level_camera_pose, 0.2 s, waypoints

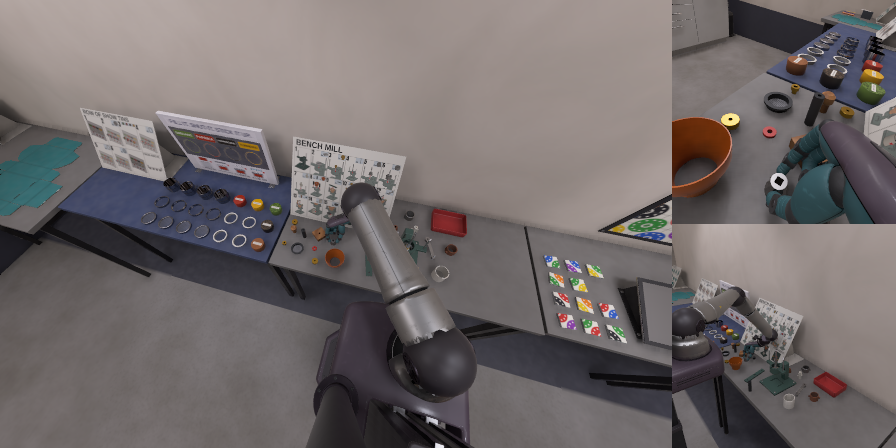R -11 893 459, -11 90 -43, -99 -7 11, 10, tips 15 29 124, 15 62 126, 6 44 66, -10 41 59, -21 40 53. Base. Camera 1715, 0 85 52, 100 0 0
R497723365489590457401493511010t500500500i500500500m500500500r500500500l500500500 B500500500

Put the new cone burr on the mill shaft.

R498718365489590457401493511000t501508499i501493498m500500498r499500499
